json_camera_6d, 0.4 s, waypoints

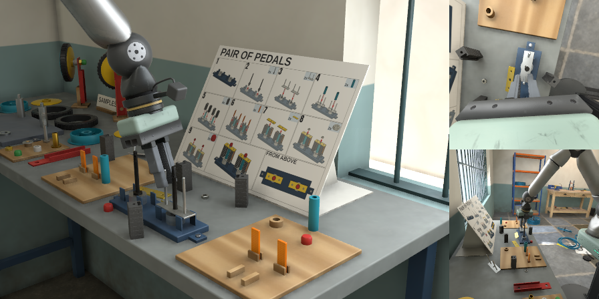R -104 52 999, 26 96 14, -55 26 -79, 14. Camera 1196, -1 -95 -30
{"arm": {"position": [-0.104, 0.052, 0.999], "rotation": [0.794, -0.131, -0.594, -0.550, 0.263, -0.793], "gripper": 0.014}}

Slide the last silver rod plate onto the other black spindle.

{"arm": {"position": [-0.106, 0.002, 0.990], "rotation": [0.814, -0.128, -0.567, -0.523, 0.262, -0.811], "gripper": 0.015}}
